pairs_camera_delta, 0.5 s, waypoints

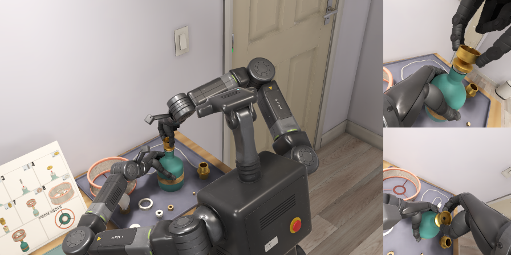R -83 45 1571, 4 81 58, -41 -52 75, 32, tips 13 21 124, 25 67 125, 8 69 126, -10 42 56, -22 42 51. L -75 145 1644, 82 36 44, 17 58 -79, 96, tips 14 12 122, 23 -104 125, 5 -96 126, -13 -96 122, -28 -97 106. Base. Camera 1910, -3 -81 -58

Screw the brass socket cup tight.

R: position x=+0 y=+1 z=+0 rotation rx=+1.2 ry=+27.0 rz=+19.6 grip=-15 thumb thumb_x=+8 thumb_y=+31 thumb_z=-10 index index_x=-3 index_y=-16 index_z=-5 middle middle_x=-1 middle_y=-18 middle_z=-7 ring ring_x=-1 ring_y=+1 ring_z=+0 little little_x=+0 little_y=+0 little_z=+0 | L: position x=+0 y=+1 z=+3 rotation rx=-0.5 ry=-0.2 rz=-0.3 grip=-14 thumb thumb_x=+0 thumb_y=-5 thumb_z=+1 index index_x=-3 index_y=+6 index_z=+2 middle middle_x=+0 middle_y=+3 middle_z=+0 ring ring_x=+0 ring_y=+1 ring_z=+1 little little_x=+0 little_y=+0 little_z=+0 | base forward=+0 left=+0 turn_left=+0.0
